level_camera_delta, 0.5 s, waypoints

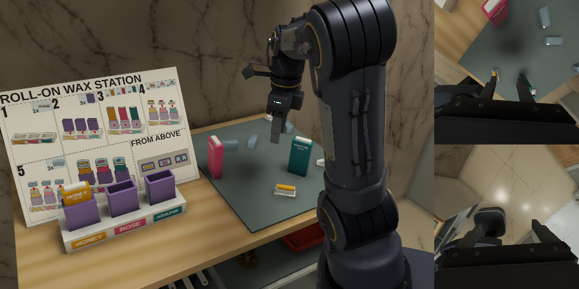R 850 339 690, 0 100 0, 96 0 -29, 110. L 161 440 744, 0 100 -1, 38 1 92, 44. Base. Camera 595, 2 54 84, 100 -3 0

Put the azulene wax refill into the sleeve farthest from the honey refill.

R500500500 L578513534501512499500 B500500500
